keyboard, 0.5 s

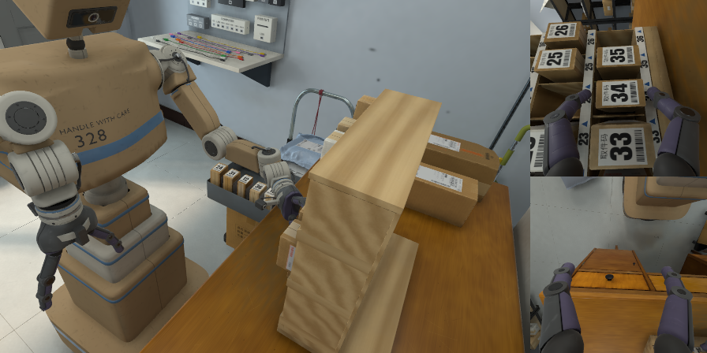R -292 509 370, 0 100 0, 50 0 87, 126, tips 0 -74 146, 0 74 147. L 135 499 487, 26 0 -97, 1 100 0, 84, tips 0 51 145, 0 -49 146. Base. Camera 915, 5 58 81, 100 -8 0

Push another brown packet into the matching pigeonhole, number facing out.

L> a55 r10 w87 k4 q8 j9 x13 thumb 0 -5 0 index 0 7 0
